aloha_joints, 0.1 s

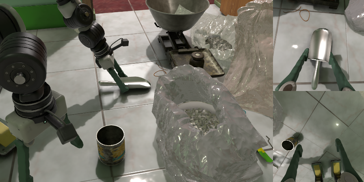R joints 49 -3 -51 86 4 -90 47, 433 24 239, 0 0 -100, 0 -100 0, 124. L joints 17 14 11 54 -2 -5 39, 216 565 25, 35 27 -90, 61 -79 0, 69. Torso joints 73. Camera 783 -181 719, -44 65 -62, 83 55 0
[0.290, 0.249, 0.199, 0.946, -0.040, -0.085, 0.679, 0.56, 0.857, -0.049, -0.883, 1.502, 0.066, -1.565, 0.818, 1.00, 0.073]

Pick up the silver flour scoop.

[0.236, 0.251, 0.209, 1.048, -0.048, -0.132, 0.686, 0.48, 0.857, -0.049, -0.883, 1.503, 0.066, -1.565, 0.818, 1.00, 0.073]
